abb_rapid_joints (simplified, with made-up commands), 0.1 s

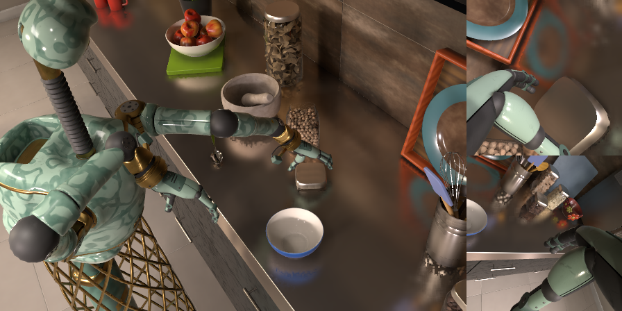R joints 154 36 76 120 110 81 -100, 327 -84 357, 0 0 -100, 100 0 0, 81, tips 13 -10 103, 18 89 104, 3 90 105. L joints 93 1 -48 71 -58 34 87, 491 380 34, -2 8 -100, -97 -23 0, 81, tips 12 19 100, 17 -101 97, 3 -98 101. Torso joints 826. Camera 651 -636 1092, -26 67 -69, 96 26 -11
T_ROB_R: MoveAbsJ [153.6,35.8,76.1,120.2,109.6,81.4,-99.8], v10, fine, tool0;
T_ROB_R: g_MoveTo 80.6;
T_ROB_R: Set_thumb [12.6,-10.3,103.3];
T_ROB_R: Set_index [17.8,89.0,104.3];
T_ROB_R: Set_middle [3.4,89.6,105.3];
T_ROB_L: MoveAbsJ [92.5,1.3,-48.0,71.5,-57.9,34.2,87.4], v10, fine, tool0;
T_ROB_L: g_MoveTo 80.6;
T_ROB_L: Set_thumb [12.4,18.7,99.6];
T_ROB_L: Set_index [17.5,-100.6,97.2];
T_ROB_L: Set_middle [3.4,-98.4,100.8];
Set_torso [826.2];

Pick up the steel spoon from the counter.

T_ROB_L: MoveAbsJ [94.3,0.8,-48.2,72.9,-59.5,34.6,88.2], v100, fine, tool0;
T_ROB_L: Set_thumb [12.9,20.7,97.6];
T_ROB_L: Set_index [17.5,-98.8,98.4];
T_ROB_L: Set_middle [3.5,-100.1,99.5];
